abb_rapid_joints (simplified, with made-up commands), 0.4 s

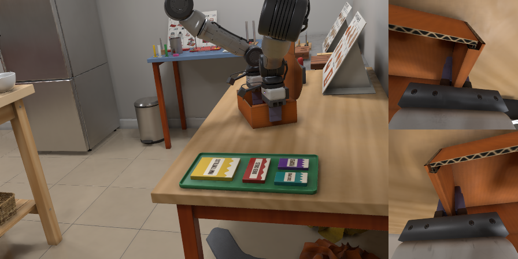R joints -32 14 -54 92 -20 -64 78, -19 -49 31, 0 0 -100, 27 96 0, 10. L joints -43 5 -16 99 -9 -56 4, 40 167 24, 0 0 -100, 27 96 0, 9. Torso joints 640. Base. Camera -660 -1096 469, 30 89 -35, 92 -36 -12
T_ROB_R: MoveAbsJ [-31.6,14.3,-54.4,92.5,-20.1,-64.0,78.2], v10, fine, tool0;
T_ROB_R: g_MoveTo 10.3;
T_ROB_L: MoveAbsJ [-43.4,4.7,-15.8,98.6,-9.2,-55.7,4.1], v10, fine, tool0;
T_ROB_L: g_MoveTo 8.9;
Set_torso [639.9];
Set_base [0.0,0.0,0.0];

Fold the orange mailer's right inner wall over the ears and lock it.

T_ROB_R: MoveAbsJ [-29.8,13.7,-55.3,88.8,-19.5,-62.0,79.1], v40, fine, tool0;
T_ROB_R: g_MoveTo 7.8;
T_ROB_L: MoveAbsJ [-42.2,4.5,-15.7,95.7,-9.4,-53.9,4.3], v30, fine, tool0;
T_ROB_L: g_MoveTo 0.0;
Set_torso [638.1];
Set_base [0.0,0.1,0.0];
